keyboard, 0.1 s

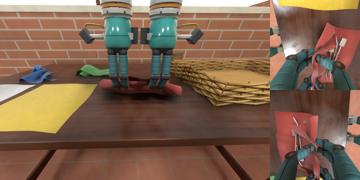R 58 108 236, 0 100 4, -4 4 -100, 0, tips 0 -5 143, 12 8 146, -12 8 146. L -35 107 237, 0 100 4, 4 -4 100, 0, tips 0 6 144, 12 -7 146, -12 -6 145. Base. Head 0 29. Camera 177, 0 48 88, 100 0 0

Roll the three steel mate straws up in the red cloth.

R> a1 f5 s4 i1 L> f5 s4 i1
